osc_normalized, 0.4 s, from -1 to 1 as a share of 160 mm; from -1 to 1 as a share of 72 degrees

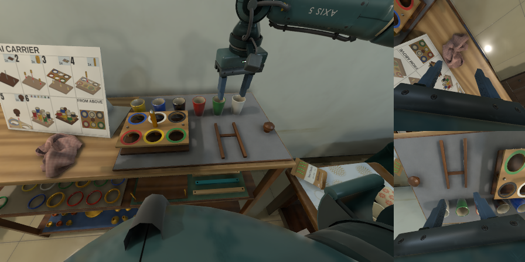R 450 -213 979, 10 -1 -100, 2 100 0, 58. L 444 367 1036, 12 -6 -99, -48 87 -11, 70. Base. Head -14 46. Camera 107 -20 1212, 67 -17 -72, -25 -97 0

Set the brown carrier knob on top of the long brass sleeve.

[-0.116, -0.598, -0.013, -0.001, 0.037, 0.046, -0.06, 0.000, 0.000, 0.000, 0.000, 0.000, 0.000, -0.28, 0.000, 0.000, 0.000, 0.000, 0.000]
